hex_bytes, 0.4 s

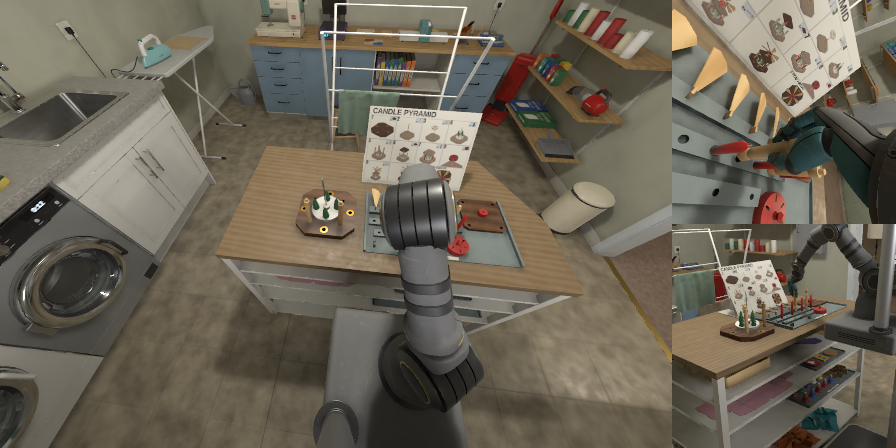R 311 590 493, 23 97 -12, 48 0 87, 11, tips 13 27 104, 20 51 105, 5 50 105. Base. Camera 709, 0 81 58, 100 0 0

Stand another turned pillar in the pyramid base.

C748CF5366FB818416FFF800800800800800800800800800800800800
